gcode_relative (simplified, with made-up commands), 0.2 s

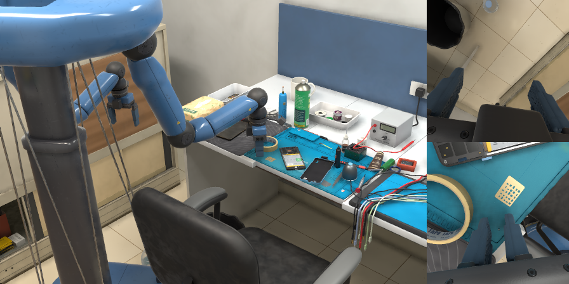R 371 -542 776, 1 -3 -100, -98 -21 0, 21. L 458 20 831, 2 -3 -100, 13 99 -3, 94. Base. Camera -1325 -737 1774, 85 19 -49, 19 -98 -4

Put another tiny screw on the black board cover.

T1 G91 G1 X0.2 Y0.0 Z-7.8 A0.0 B0.0 C-0.3 S12.7
